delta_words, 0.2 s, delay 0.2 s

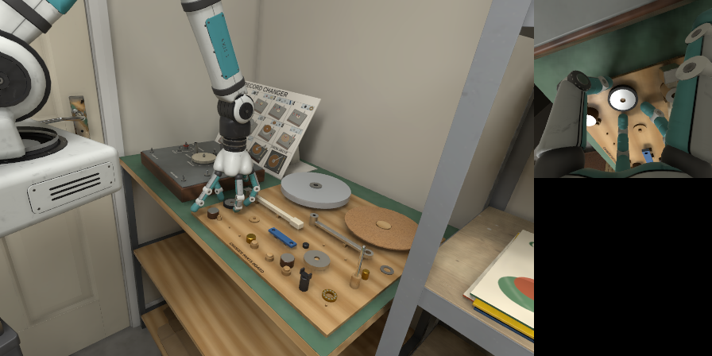R -62 408 743, 0 100 0, 85 0 -53, 60, tips 0 -38 147, 113 -37 129, 22 31 147, -22 31 147, -107 -35 134. Base. Camera 436, 3 41 91, 100 -8 0

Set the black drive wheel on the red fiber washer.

R down 3 away 1 tipaway 0 close 1t500501500i499501501m499499500r500499500l496499496 B500500500
